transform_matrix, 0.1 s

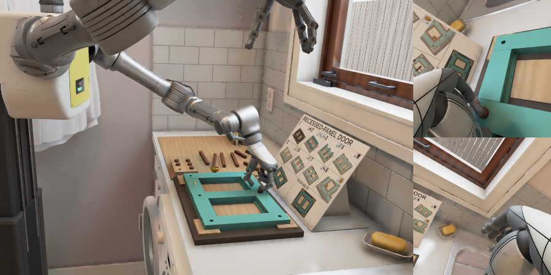R 624 -317 528, 0 0 -100, 99 -11 0, 104, tips 9 -10 133, 25 112 135, 7 113 135, -11 113 131. L 675 0 55, -15 10 -98, -79 59 18, 10, tips 16 -30 122, 19 -66 121, 7 -47 80, -11 -44 71. Base. Camera 423 -1147 560, 7 96 -28, 100 -6 5
right matrix: 0.105 0.994 -0.002 0.624 0.994 -0.105 0.002 -0.317 0.002 -0.002 -1.000 0.528; gripper: 0.104; thumb: 0.009 -0.010 0.133; index: 0.025 0.112 0.135; middle: 0.007 0.113 0.135; ring: -0.011 0.113 0.131
left matrix: -0.599 -0.788 -0.146 0.675 -0.801 0.590 0.100 0.000 0.007 0.177 -0.984 0.055; gripper: 0.010; thumb: 0.016 -0.030 0.122; index: 0.019 -0.066 0.121; middle: 0.007 -0.047 0.080; ring: -0.011 -0.044 0.071
base: 0.000 0.000 0.000

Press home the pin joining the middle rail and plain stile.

right matrix: 0.105 0.994 -0.003 0.626 0.994 -0.105 0.001 -0.317 0.001 -0.003 -1.000 0.528
left matrix: -0.599 -0.783 -0.167 0.674 -0.801 0.587 0.119 0.002 0.005 0.205 -0.979 0.056; gripper: 0.016; thumb: 0.017 -0.031 0.122; index: 0.016 -0.080 0.128
